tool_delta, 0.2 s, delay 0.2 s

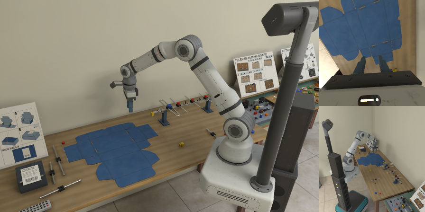R -147 772 1327, -1 100 0, -28 0 96, 38. Base. Camera 1003, 1 49 87, 100 -2 0

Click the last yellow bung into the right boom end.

R463485517500499545500
